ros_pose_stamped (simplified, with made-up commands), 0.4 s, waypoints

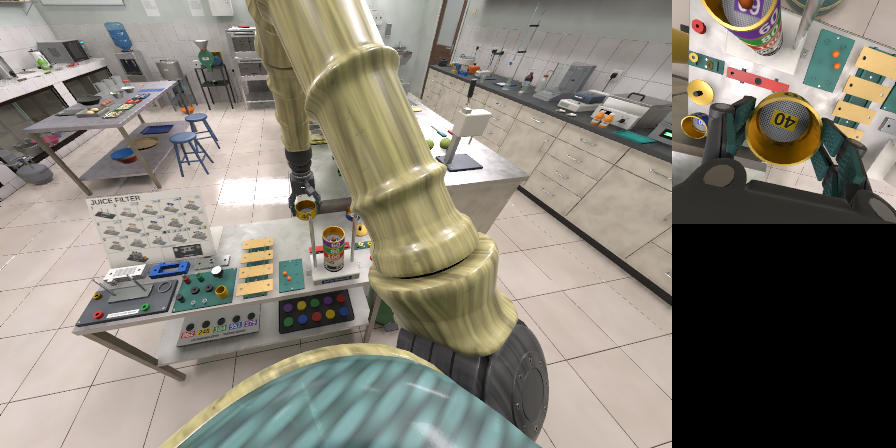R 688 -397 247, -1 0 -100, 50 87 0, 79. Base. Head -41 44. Camera 113 -55 803, 55 -47 -69, -65 -76 0
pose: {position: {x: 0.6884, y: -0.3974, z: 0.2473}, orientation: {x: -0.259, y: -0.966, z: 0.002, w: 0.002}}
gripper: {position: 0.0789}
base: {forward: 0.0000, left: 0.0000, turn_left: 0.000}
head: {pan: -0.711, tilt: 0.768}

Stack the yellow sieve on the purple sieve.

pose: {position: {x: 0.5749, y: -0.4248, z: 0.2717}, orientation: {x: -0.259, y: -0.966, z: 0.000, w: 0.006}}
gripper: {position: 0.0693}
